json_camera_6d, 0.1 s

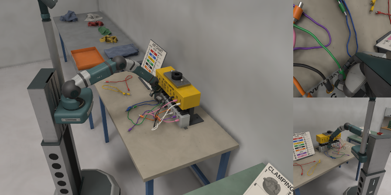R 137 56 2041, 64 75 15, -34 10 93, 3, tips 20 34 105, 18 59 109, 7 45 62. Base. Camera 2060, -1 -83 -56
{"arm": {"position": [0.137, 0.056, 2.041], "rotation": [-0.684, 0.654, -0.323, -0.343, 0.102, 0.934], "gripper": 0.003, "thumb": [0.020, 0.034, 0.105], "index": [0.018, 0.059, 0.109], "middle": [0.007, 0.045, 0.062]}, "base": [0.000, 0.000, 0.000]}

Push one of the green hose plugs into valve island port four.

{"arm": {"position": [0.138, 0.056, 2.041], "rotation": [-0.685, 0.655, -0.321, -0.341, 0.101, 0.935], "gripper": 0.012, "thumb": [0.019, 0.026, 0.105], "index": [0.017, 0.067, 0.108], "middle": [0.007, 0.044, 0.064]}, "base": [0.000, 0.000, 0.000]}
